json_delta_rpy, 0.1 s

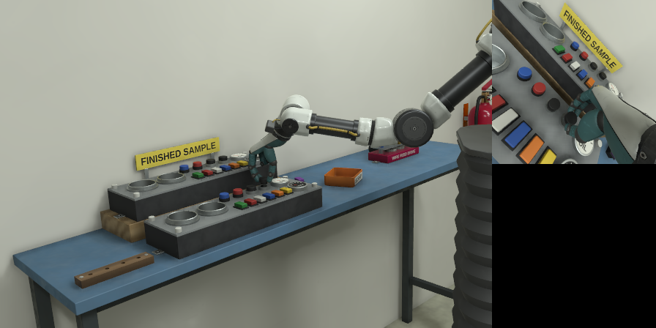R 660 -184 97, 0 1 -100, 94 -34 0, 19, tips 15 29 124, 24 63 126, 7 63 125, -10 43 56, -22 42 51. Base. Camera 271 1339 535, 27 -93 -24, -96 -26 -6

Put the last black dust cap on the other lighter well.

{"arm": {"position": {"x": 0.2, "y": -0.3, "z": -2.0}, "rotation": {"roll": 0.5, "pitch": -0.1, "yaw": 0.5}, "grip": 0.05}}
